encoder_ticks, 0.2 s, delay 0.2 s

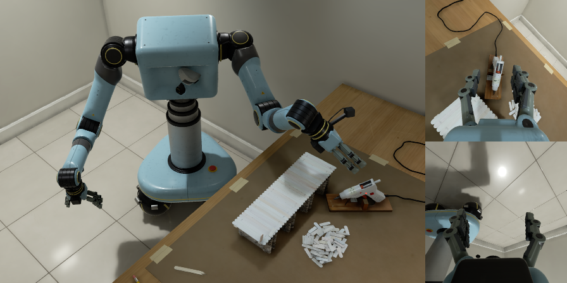R joints 27 26 89 25 -115 -1, 438 -406 461, -26 0 -97, 0 -100 0, 104. L joints 85 12 64 -41 -106 -117, 700 515 903, 16 73 -66, 97 -1 22, 64. Torso joints 154. Camera 1551 58 1764, -75 4 -67, 6 100 -1
2354,2339,3059,2335,737,2042,104,3011,2185,2776,1578,845,714,64,154

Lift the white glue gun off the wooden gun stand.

2354,2338,3057,2334,739,2041,104,3014,2186,2781,1577,842,711,64,150
